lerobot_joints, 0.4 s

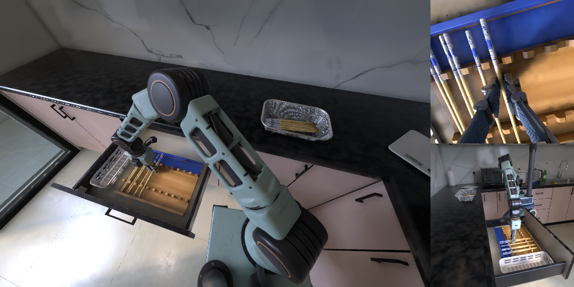R joints -50 55 23 87 -30 44 93, 272 507 666, 2 -1 -100, -14 -99 1, 11. Torso joints 222. Base. Camera -8 145 1348, 58 8 -81, 14 -99 0
{"j1.pos": -49.6, "j2.pos": 55.2, "j3.pos": 23.3, "j4.pos": 86.6, "j5.pos": -29.6, "j6.pos": 44.5, "j7.pos": 93.5, "grip.pos": 8, "t1.pos": 221.9, "forward.pos": 0.0, "left.pos": 0.0, "turn_left.pos": 0.0}

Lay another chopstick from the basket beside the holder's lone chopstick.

{"j1.pos": -49.6, "j2.pos": 55.2, "j3.pos": 23.2, "j4.pos": 86.8, "j5.pos": -29.7, "j6.pos": 44.2, "j7.pos": 93.5, "grip.pos": 13, "t1.pos": 221.9, "forward.pos": -0.1, "left.pos": -0.1, "turn_left.pos": 0.0}
